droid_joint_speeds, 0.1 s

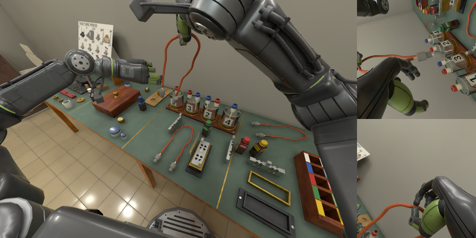R joints 99 6 -57 102 30 -88 59, 508 102 439, 64 25 -72, 68 25 69, 0, tips 18 34 108, 20 51 108, 6 45 63, -10 43 56, -22 42 51. L joints 86 73 -69 110 116 -39 -94, 529 225 284, 88 -19 -44, 20 98 -2, 54, tips 15 -12 124, 24 -81 125, 6 -82 125, -10 -40 66, -21 -39 60. Torso joints 319. Base. Head 13 45. Camera 102 20 510, 69 15 -71, 22 -98 0

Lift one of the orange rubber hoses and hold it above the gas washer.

[0.07, -0.39, -0.08, -0.53, -0.10, 0.26, -0.07, 1.00, 0.000, 0.000, 0.000, 0.000, 0.000, 0.000, 0.000, 0.000, 0.000, 0.000, 0.000, 0.000, 0.000, 0.000, 0.000, 0.00, 0.00, 0.00, 0.00, -0.01, 0.00, 0.01, 0.44, 0.000, 0.000, 0.000, 0.000, 0.000, 0.000, 0.000, 0.000, 0.000, 0.000, 0.000, 0.000, 0.000, 0.000, 0.000, 0.000, 0.000, 0.000, 0.00, 0.00, 0.00]
